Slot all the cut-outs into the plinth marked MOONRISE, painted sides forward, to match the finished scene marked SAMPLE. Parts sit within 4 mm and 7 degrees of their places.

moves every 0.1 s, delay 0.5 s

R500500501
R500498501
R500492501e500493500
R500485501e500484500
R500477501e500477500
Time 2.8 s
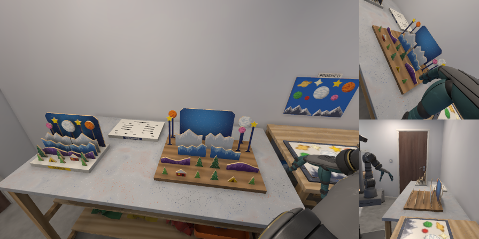C530 R591598329500600500475500597081t513490603i518589604m503590605e532553267 E485531

R500472501e500475500
R500469501e500475500
R500472501e500475500
R500474501e500475500
R500476501e500475500
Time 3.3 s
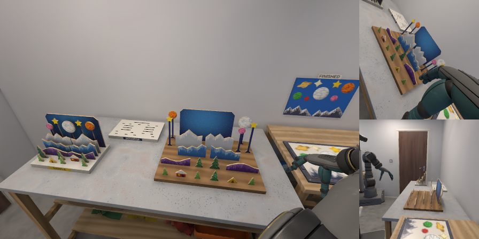C530 R591597329500600500475500597081t513490603i518589604m503590605e532553267 E485531

R500476500e500475500
R500477500e500475500
R500475501e500475500
R500476501e500475500
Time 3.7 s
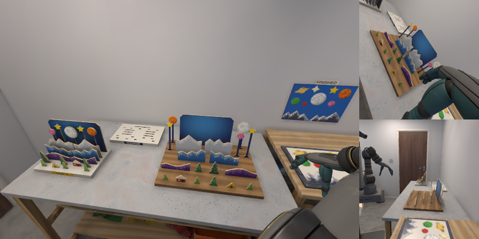C530 R591596329500600500475500597081t513490603i518589604m503590605e532553267 E485531

R500479501e500475500
R500487501e500480500
hold
hold
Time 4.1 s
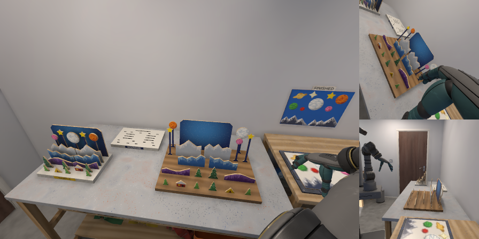C530 R591596328500600500475500597081t513490603i518589604m503590605e532553267 E485531

hold
hold
hold
B501502497
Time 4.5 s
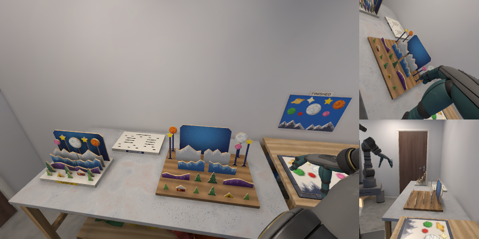C530 R591597329500600500475500597081t513490603i518589604m503590605e532553267 E485531

B503508487
B508517472
R497499501 B513526456
B517533443
B519538435
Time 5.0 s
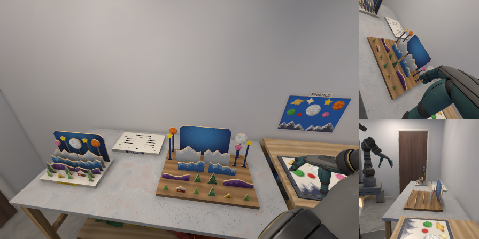C530 R591598329500600500475500597081t513490603i518589604m503590605e532553267 E485531

B521540432
B521539433
B519535438
B515529449
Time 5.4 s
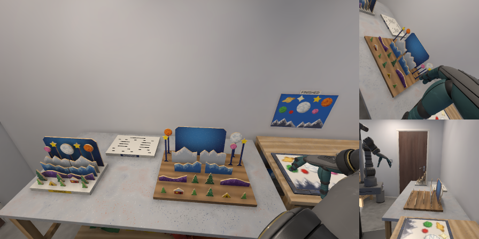C530 R591598329500600500475500597081t513490603i518589604m503590605e531553267 E485531

B510521463
B505512480
hold
hold
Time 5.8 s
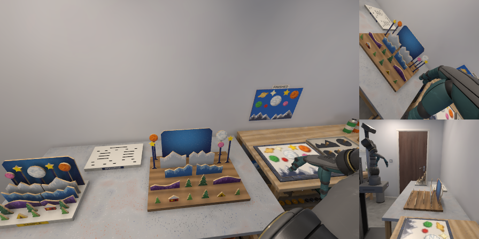C530 R591598329500600500475500597081t513490603i518589604m503590605e532553267 E485531

hold
hold
hold
R495506511
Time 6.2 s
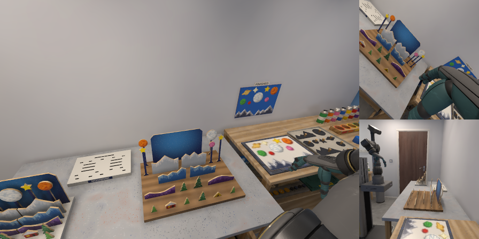C530 R591598329500600500475500597081t513490603i518589604m503590605e533553267 E485531

R489512521
R480520535500499499500
R472524543501499498500
R465525547501499497500
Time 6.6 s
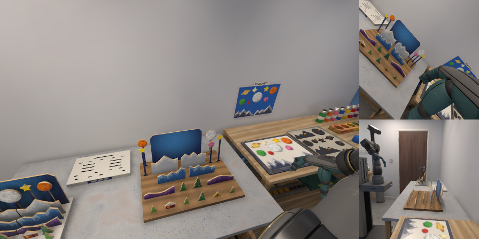C530 R591598329500600500475500597081t513490603i518589604m503590605e532553267 E485531

R461523546501499497500
R456521544501498497500
R453519541501498497500
R450517539502498497500
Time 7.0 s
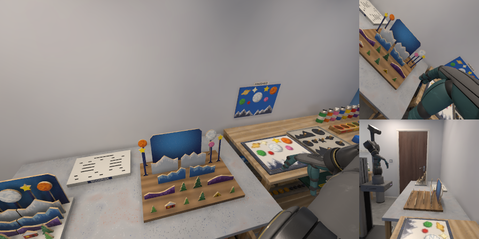C530 R588602335500600500475500597081t513490603i518589604m503590605e532553267 E485531

R448516537502499497500
R447516535501499497500
R446517534501498498500
R446518532501498498500
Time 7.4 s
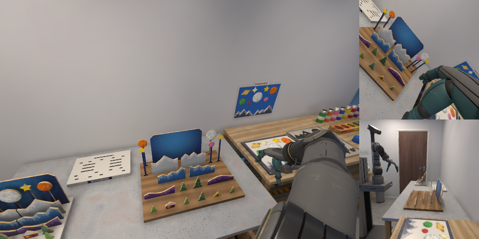C530 R574611352504600501473500596081t513490603i518589604m503590605e532553269 E485531

R446520531501498498500
R446522529501499498500
R446524528502499498500
R446526526502499498500
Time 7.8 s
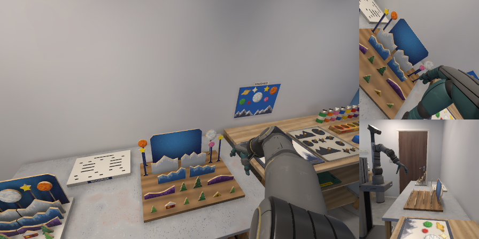C530 R555617366508600502472500596081t513490603i518589604m503590605e531553271 E485531

R446528524501498498500
R447529522501499498500
R447530520501499498500
R446531518
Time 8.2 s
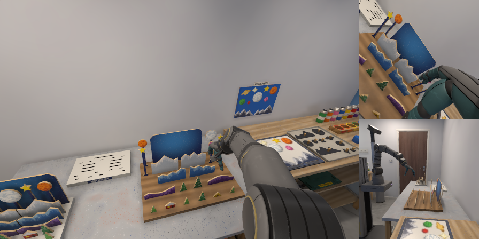C530 R535624378511599503469501595081t513490603i518589604m503590605e532554279 E485531

R446532515501499499500
R445533512
R445533509
R445532506501500499500
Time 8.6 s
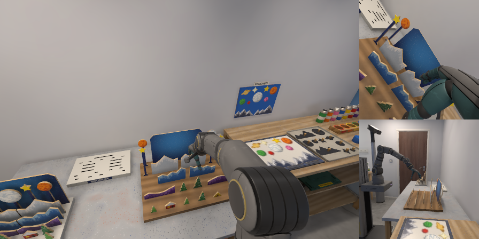C530 R515635387514599504468501595081t513490603i518589604m503590605e530557290 E485531

R445532503
R445532500
R445532497
R446532495
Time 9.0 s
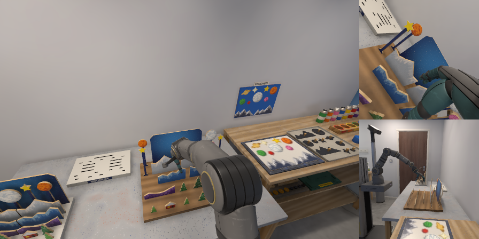C530 R495647393516599505467501594081t513490603i518589604m503590605e520563301 E485531

R446534493
R449537492
R455540492
R469537494
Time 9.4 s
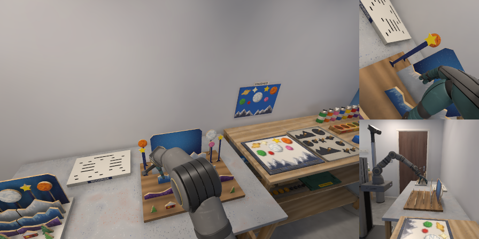C530 R474659395517598505467501594081t513490603i518589604m503590605e506573307 E485531

R483531496
R494519499
hold
hold
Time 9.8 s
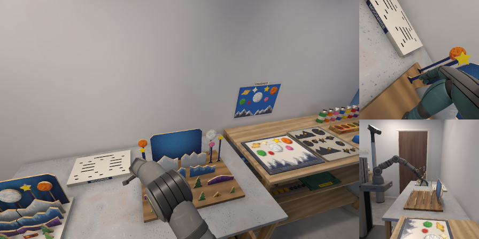C530 R453672393517598505467501594081t513490603i518589604m503590605e492585309 E485531

R501499500
hold
hold
hold
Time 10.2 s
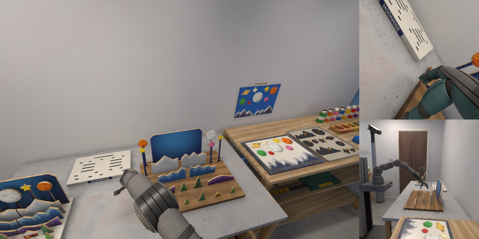C530 R445684391517598506467500594081t513490603i518589604m503590605e486596309 E485531

hold
R502498501
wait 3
R500508499
R500517497
R501522498
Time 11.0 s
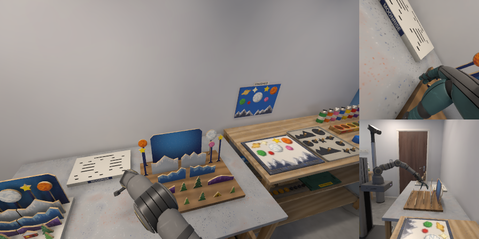C530 R445684391517598506467500594081t513490603i518589604m503590605e485596309 E485531

R504521500
R509514503
R515506504500500501500
R522501506
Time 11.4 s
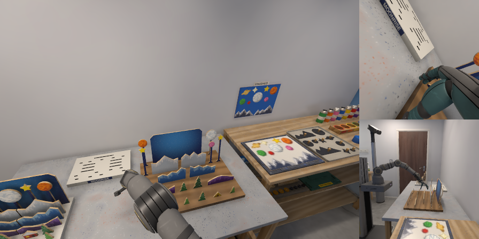C530 R445686391517598506467500594081t513490603i518589604m503590605e485596310 E485531

R526500507
R529500508t494500500
R525500507t492500500m497500500
R511500503t492500499
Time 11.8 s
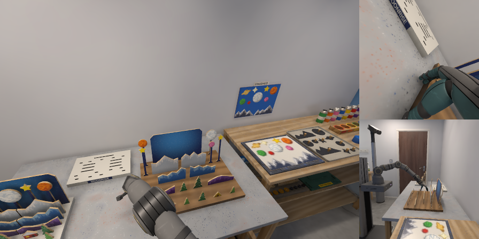C530 R446693391517598506467500594081t513490603i518589604m503590605e484601310 E485531

R501500501t492500499m496499500
R497500500t491500499
Rm496499500
R501499500
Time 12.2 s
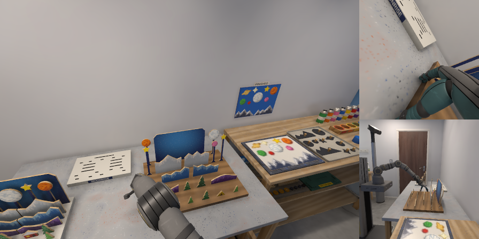C530 R454693393515599506466500594081t518490603i518589604m507590605e487598312 E485531

hold
hold
R502489501t499504501i500498501m501497500
R502480501t501510501i500492501m502491500
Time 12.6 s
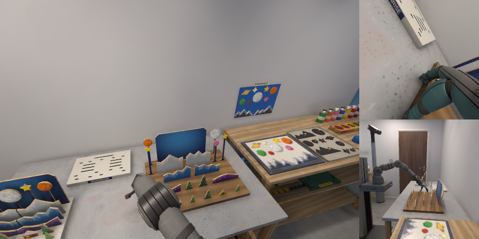C530 R454693393516599506467500594081t512489603i518589604m503589605e487598312 E485531

R500475500t501513501i500489501m502487500
R496477499499500501500i500488500m501488500e511485502
R486479497496501504500t501509500i500489500m500488500e513490506
R477481496492503508500t501508500i500489500m500488500e514496510
R473487495489504512500t500510500i500489500m500488500
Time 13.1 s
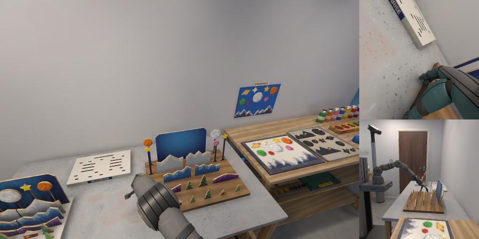C530 R454692393516599506467500594081t511490603i518589604m502589605e487598312 E485531

R474494495488504513500t500511500i500489500m500488500
R477500495488505514500t500511500i500488500m500488500
R479503495489505513500t500510500i500494500m500495500
R479506494492503509500t500508500i500494500m500496500
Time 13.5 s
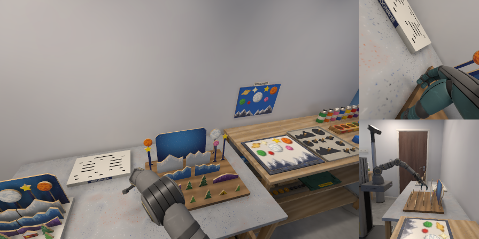C530 R452684393514599504467501594057t512504604i518574605m503574605e490592312 E485531

R480507493t501512497i500489497m500495498
R486504495t500501500i500498500m500498500
Rt500503499i500497499m500499500
Rt501513496i499493497m500496499
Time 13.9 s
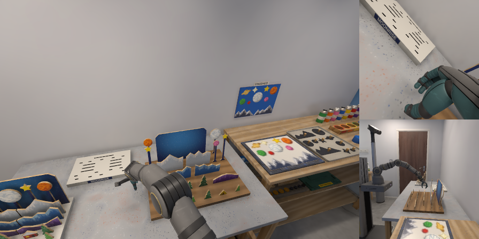C530 R441681390499599490472510595030t512516605i518560606m503558605e495594317 E485531

R501500500t501500500i500501500m500499500
Rt500495502i500505502m500502501
Rm500503501
hold
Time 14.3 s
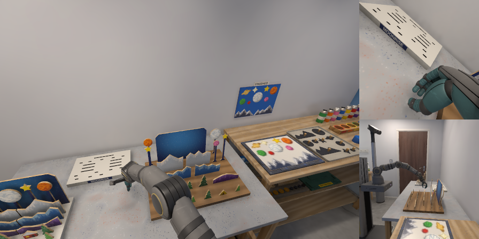C530 R434683388491598483473514595012t513527603i518550604m503553604e494599318 E485531

Ri500501500 B503502500
B511508500
B522516500
B534523500
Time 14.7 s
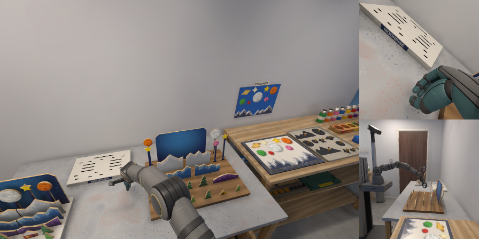C530 R433683388491598483473514595011t513529603i517551605m503552605e493599318 E485531

B542529500
B547533500
B549535500
B548534500
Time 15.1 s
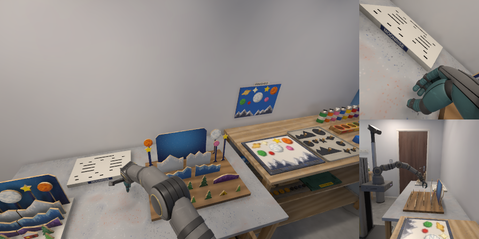C530 R433683388490598483473514595017t513524605i517554605m503554605e492599319 E485531

B544530500
B537525500
B527519500
B515511500
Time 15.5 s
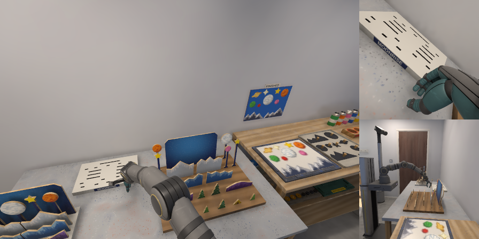C530 R433683388490598483473514595017t513524605i517554605m503554605e493599318 E485531

hold
hold
hold
hold
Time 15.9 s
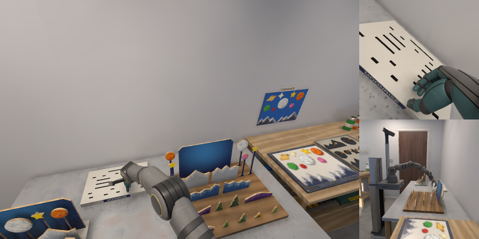C530 R434683387491598483473514595017t513524605i517554605m503554605e494599317 E485531

hold
hold
R502503503
R502507506500501501500
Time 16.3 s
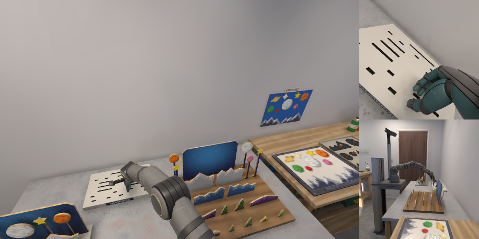C530 R433683388490598483473514595017t513524605i517554605m503554605e494599318 E485531

R501510506
R500510503
hold
R501503500
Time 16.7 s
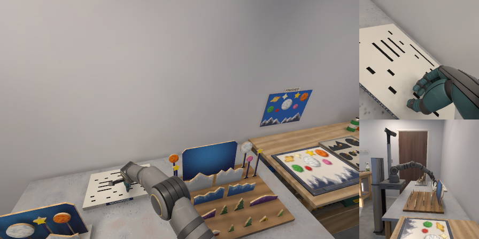C530 R433683388491598483473514595017t513524605i517554605m503554605e493599318 E485531

hold
hold
R501501500
R501503500m500501501
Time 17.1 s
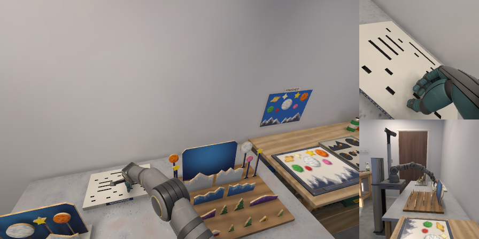C530 R433686389490598483474514596017t513524605i517554605m503554605e493603319 E485531

R501504499
R501504498500501500500
R502505497m500503502
R502505496
R502505496
R502506496
R502506496m499503502
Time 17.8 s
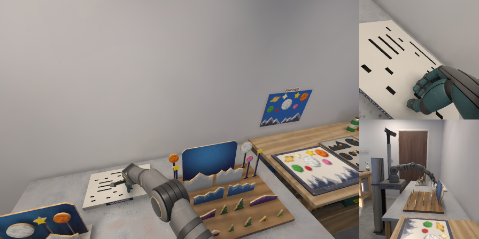C530 R433687390489598484474513596017t513524605i517554605m504553604e493603319 E485531

R503506495
R503506495m499503502
R503506496i501498500
R504506496m500503501
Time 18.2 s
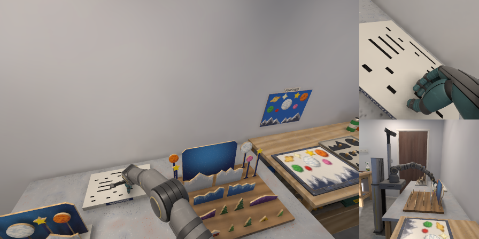C530 R433687389489598485475512596017t513524605i518555605m504553605e493602319 E485531

R504506495i500496499
R504506495
R504506495i499494499
R505506495i499493498
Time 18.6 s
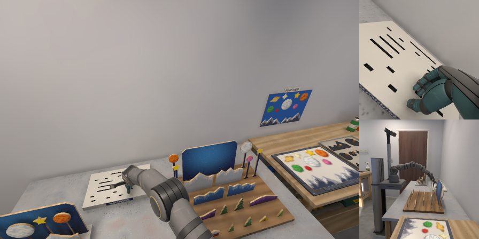C530 R434687388489598485475512596019t513524605i518556606m503554606e493601318 E485531

R505506495i499492498
R505506495i498490498m500500499
R506506495i498489498m500499500
R506507495i498488498m500499500
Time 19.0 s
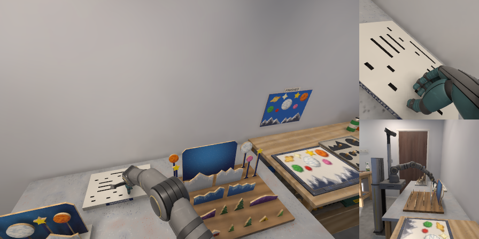C530 R434687387489598485475512596020t513524605i519558606m503556606e493600318 E485531

R506507495i498486497m500498500
R507507494i498485496m500498499
R507507494498500498500i498484495m500497499
R508507494i498483495
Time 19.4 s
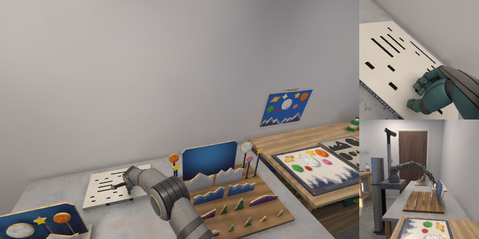C530 R435687387488598485475512596022t513524605i519560606m503556606e493599317 E485531

R507506494i499500500
Ri501508503m499493499
R506506494i501509503m499492499
R506507495m499490499
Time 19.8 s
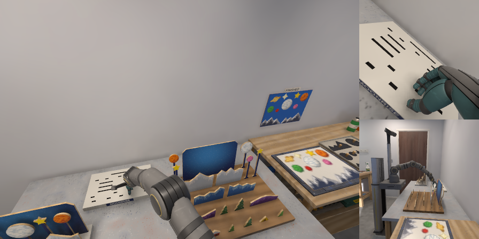C530 R436687386488598485474511596020t513524605i518555606m504557606e493597317 E485531

R507507494m499489498
R507507494m499488498
R508507494m499486497
R508507494m500485497
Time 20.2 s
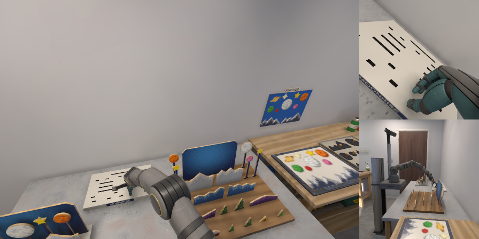C530 R436687385489598485474511596019t513524605i517550605m504560606e494596317 E485531

R508508494m500484496
R508508494m500483495
Rm499482495
Rm499481494
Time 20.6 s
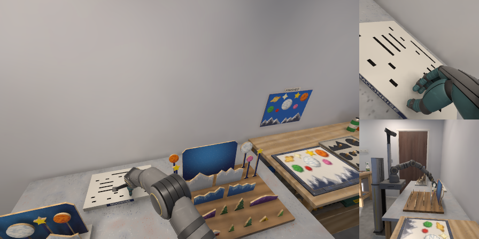C530 R437687385489598486474511596020t513524605i518554605m504560607e494595316 E485531

Rm499480493
Rm500480493
Rm501480493
Rm501480492
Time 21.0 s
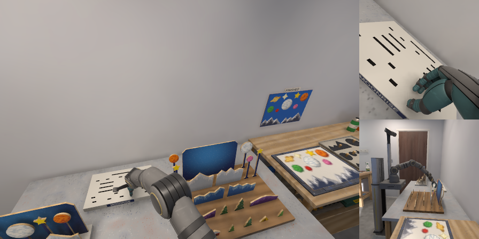C530 R438687384489598486474511596020t513524605i518554605m504560607e494594316 E485531

hold
hold
Rm501482492
hold
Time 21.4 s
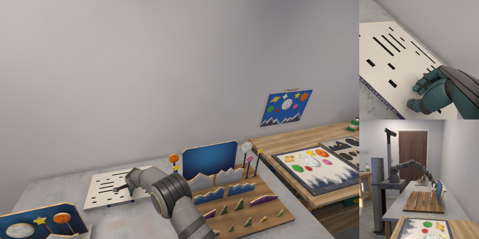C530 R438687384489598486474511596019t513524605i518554605m503557606e494594316 E485531

hold
hold
hold
Ri500502500
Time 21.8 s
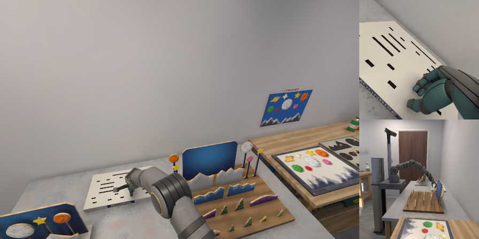C530 R438687384489598485474511596017t513524605i518554605m502554605e494594316 E485531

R505505495
R506506495i500503501m502486494
R507506494i500503501m502487494
R507506494i500504501m501488495
R506506494
R507507494m500489495
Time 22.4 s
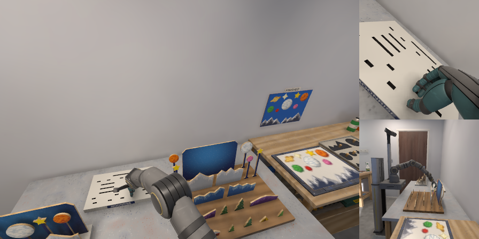C530 R438687384489598485474512596015t513524605i518552605m502552605e494594316 E485531

R508507494i500504501
R508507494m501490495
R508507494i500504501
R509507494i500504501
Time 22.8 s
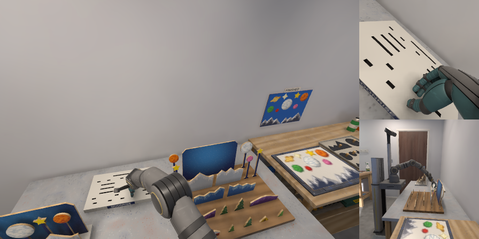C530 R439688384489598485474512596015t513524605i518553605m504552605e494594316 E485531

R508507494i500504501m500490496
R509507494
R509507494
R509507494
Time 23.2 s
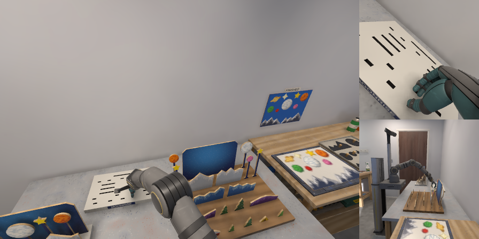C530 R440688383489598485474511596016t513524605i518553605m504552605e495593316 E485531

R509507494
R510507494i500502501
R510507494i500501501
R510507495m499487495
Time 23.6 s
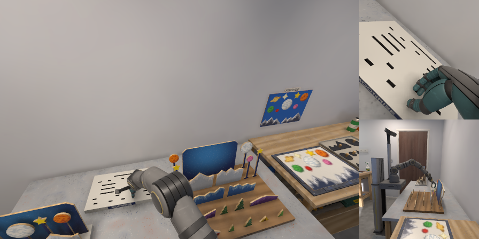C530 R441687382488598485474511596018t513524605i518555605m505554605e495592315 E485531

R509507494i499500500
R510507494i499499500m499486495
R510507494
R511507494i500499500m499485495
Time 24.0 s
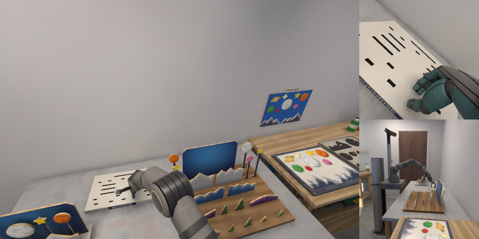C530 R442687382488598485474511596019t513524605i518556606m505556605e495591315 E485531

Ri500499499m498485494
R511507494m498484494
R512508494
R513507494m499483494
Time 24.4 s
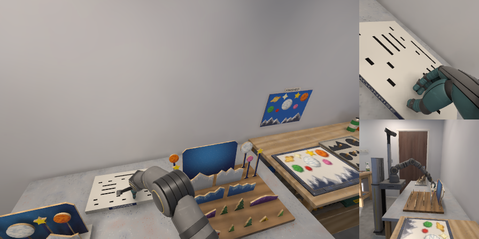C530 R443687381488598485474511596020t513524605i518556606m505556606e496590315 E485531

R513507495m500483493
R513508495
R513508495m500482493
R513507494m500482493
